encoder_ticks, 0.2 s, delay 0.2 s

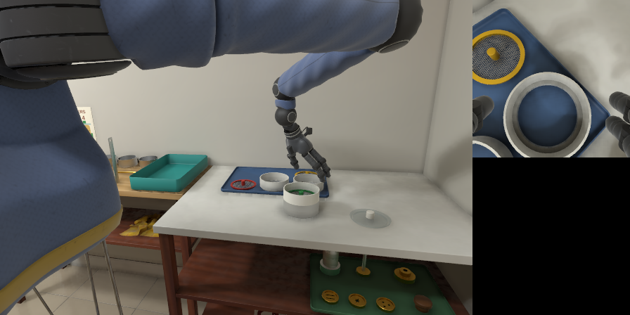R joints 95 39 -113 92 -67 -26 -95, 922 -344 85, 40 -26 -88, -54 -84 0, 132, tips 0 -78 176, 15 76 178, -15 77 178. Torso joints 710. Base. Camera -154 -566 461, 86 43 -28, 44 -90 -4
3127,2495,762,3097,1281,1755,962,132,0,-78,176,15,76,178,-15,77,178,710,0,0,2048

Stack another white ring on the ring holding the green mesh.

3111,2492,759,3091,1296,1743,958,133,0,-78,176,15,77,178,-15,77,178,710,0,0,2048
